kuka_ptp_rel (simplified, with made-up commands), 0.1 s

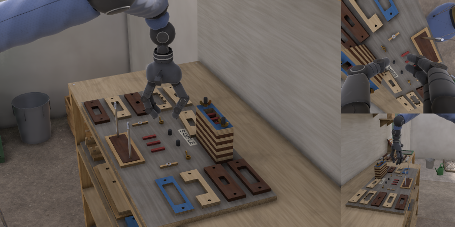R joints 119 36 -126 110 -65 15 18, 733 -211 185, 0 1 -100, -80 61 0, 41, tips 0 -33 177, 15 31 178, -15 31 178. Torso joints 737. Base. Camera 200 -1721 1025, 30 83 -47, 93 -36 -3

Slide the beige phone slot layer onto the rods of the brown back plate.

PTP_REL {A1 -0.90, A2 1.40, A3 -0.27, A4 -0.47, A5 0.00, A6 -1.03, A7 -5.77}
GRIP(41.0)
SET_torso({t1 1.3})
